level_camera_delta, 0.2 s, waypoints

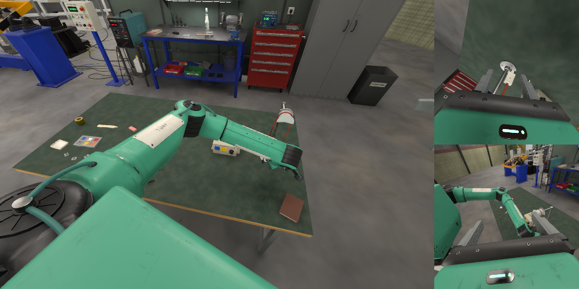R 365 180 222, -84 25 48, 50 0 87, 110. L 276 624 491, 11 82 57, -91 31 -26, 60. Camera 1563, 0 73 69, 100 0 0

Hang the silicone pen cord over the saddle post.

R500500500500500500500 L511492475500500500510
